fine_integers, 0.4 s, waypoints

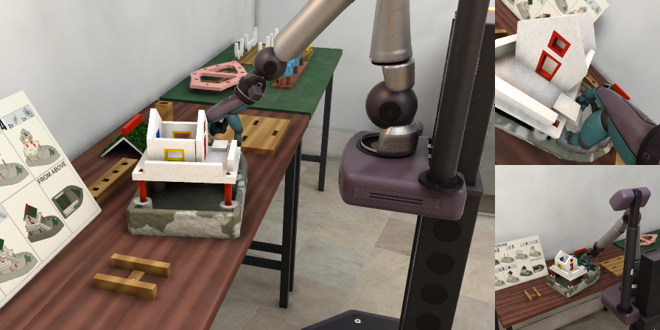R 444 91 118, 0 0 -100, 98 22 0, 50, tips 15 14 124, 24 79 125, 6 79 125, -10 40 66, -22 39 60. Camera 50 1208 635, 25 -87 -43, -96 -29 1
44399,9091,11796,-19625,-24511,51,4975,1482,1442,12436,2401,7906,12542,646,7928,12533,-970,4018,6597,-2161,3947,5967

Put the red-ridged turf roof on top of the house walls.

44964,8796,17691,-19618,-24516,40,3937,1482,1942,12436,2400,7407,12542,646,7428,12533,-970,4018,6604,-2142,3951,5978
